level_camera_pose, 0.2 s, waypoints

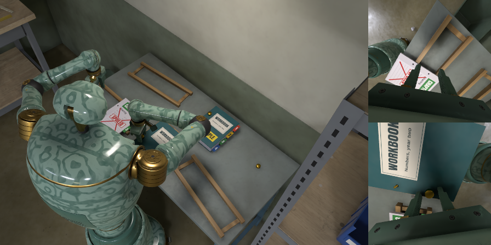R -197 1288 858, 0 100 0, -34 0 -94, 40. L -422 1212 1093, 1 100 0, 37 0 93, 44. Base. Camera 1353, 1 81 59, 100 -1 0
R451822464500600500466500406040 L394803523501600500537500593044 B500500500

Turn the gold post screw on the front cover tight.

R451822464500600500465500406040
